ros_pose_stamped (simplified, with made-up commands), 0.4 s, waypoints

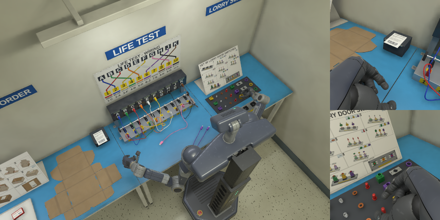R 396 -510 176, 50 41 -77, 64 -77 0, 12, tips 15 28 124, 15 66 125, 7 43 74, -10 40 66, -21 39 60. L 405 496 176, 49 -42 -77, -65 -76 0, 12, tips 15 -28 125, 15 -66 125, 7 -43 74, -10 -40 66, -22 -40 59. Base. Camera -356 589 1855, 48 -25 -84, -52 -85 -5
right_pose: {position: {x: 0.3959, y: -0.5095, z: 0.1757}, orientation: {x: -0.884, y: -0.317, z: -0.322, w: 0.116}}
right_gripper: {position: 0.0116}
right_thumb: {thumb_x: 0.0147, thumb_y: 0.0281, thumb_z: 0.1240}
right_index: {index_x: 0.0150, index_y: 0.0664, index_z: 0.1255}
right_middle: {middle_x: 0.0065, middle_y: 0.0432, middle_z: 0.0736}
right_ring: {ring_x: -0.0098, ring_y: 0.0404, ring_z: 0.0661}
right_little: {little_x: -0.0211, little_y: 0.0389, little_z: 0.0597}
left_pose: {position: {x: 0.4054, y: 0.4963, z: 0.1761}, orientation: {x: 0.882, y: -0.325, z: 0.320, w: 0.119}}
left_gripper: {position: 0.0116}
left_thumb: {thumb_x: 0.0152, thumb_y: -0.0278, thumb_z: 0.1248}
left_index: {index_x: 0.0149, index_y: -0.0657, index_z: 0.1253}
left_middle: {middle_x: 0.0067, middle_y: -0.0432, middle_z: 0.0740}
left_ring: {ring_x: -0.0095, ring_y: -0.0397, ring_z: 0.0664}
left_little: {little_x: -0.0217, little_y: -0.0396, little_z: 0.0593}
base: {forward: 0.0000, left: 0.0000, turn_left: 0.000}

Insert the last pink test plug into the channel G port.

right_pose: {position: {x: 0.3953, y: -0.5077, z: 0.1768}, orientation: {x: -0.884, y: -0.317, z: -0.322, w: 0.115}}
right_gripper: {position: 0.0110}
right_thumb: {thumb_x: 0.0140, thumb_y: 0.0287, thumb_z: 0.1236}
right_index: {index_x: 0.0149, index_y: 0.0660, index_z: 0.1255}
right_middle: {middle_x: 0.0065, middle_y: 0.0433, middle_z: 0.0738}
right_ring: {ring_x: -0.0099, ring_y: 0.0404, ring_z: 0.0661}
right_little: {little_x: -0.0208, little_y: 0.0389, little_z: 0.0597}
left_pose: {position: {x: 0.4048, y: 0.4982, z: 0.1753}, orientation: {x: 0.882, y: -0.325, z: 0.320, w: 0.120}}
left_gripper: {position: 0.0119}
left_thumb: {thumb_x: 0.0153, thumb_y: -0.0277, thumb_z: 0.1248}
left_index: {index_x: 0.0147, index_y: -0.0656, index_z: 0.1253}
left_middle: {middle_x: 0.0066, middle_y: -0.0432, middle_z: 0.0741}
left_ring: {ring_x: -0.0096, ring_y: -0.0397, ring_z: 0.0665}
left_little: {little_x: -0.0215, little_y: -0.0396, little_z: 0.0589}
base: {forward: 0.0015, left: 0.0849, turn_left: 0.000}
